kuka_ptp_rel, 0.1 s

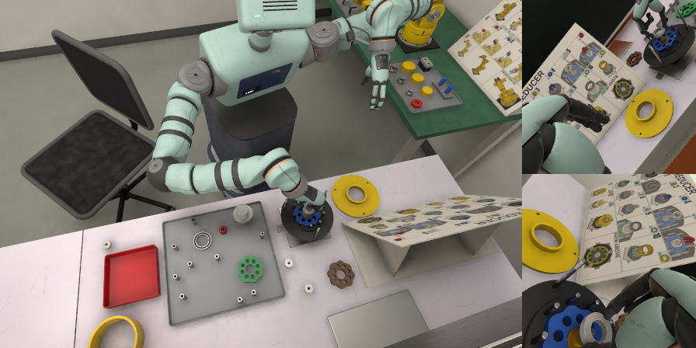R joints 93 58 -49 102 103 -84 40, 610 -84 121, 1 0 -100, 68 73 0, 17, tips 13 19 104, 13 58 105, 5 38 53. L joints 106 102 -39 139 133 -96 81, 419 210 241, 0 0 -100, -94 33 0, 81, tips 13 10 103, 18 -89 104, 3 -90 105. Torso joints 82. Base. Camera 827 -345 832, -45 23 -86, 45 90 1

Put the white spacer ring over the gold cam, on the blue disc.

R: PTP_REL {A1 -0.27, A2 -0.20, A3 -0.18, A4 0.10, A5 -0.65, A6 0.19, A7 0.02}
R: GRIP(1.3)
